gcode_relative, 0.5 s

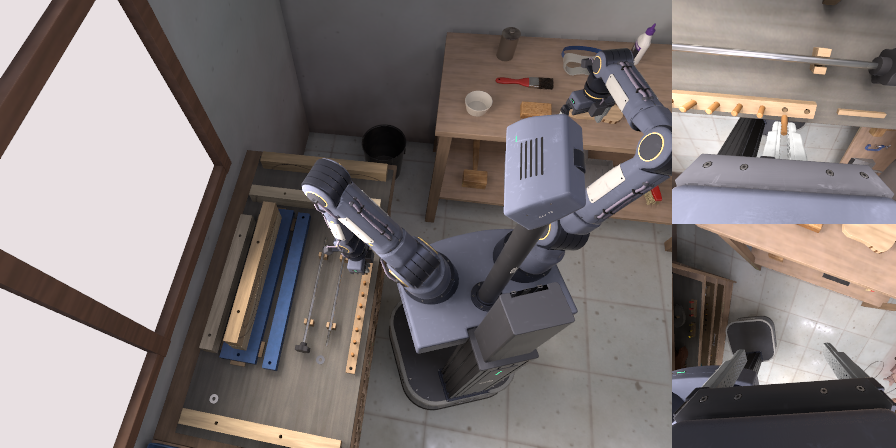R 355 -371 400, 0 0 -100, 0 -100 0, 110. L 185 310 84, -8 -20 -98, 92 -38 0, 8. Base. Camera -368 391 1517, 46 -1 -89, -20 -98 -9

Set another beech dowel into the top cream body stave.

T1 G91 G1 X-0.2 Y-0.4 Z-0.1
T2 G91 G1 X11.8 Y26.8 Z42.6 A0.0 B0.0 C0.0 S0.0
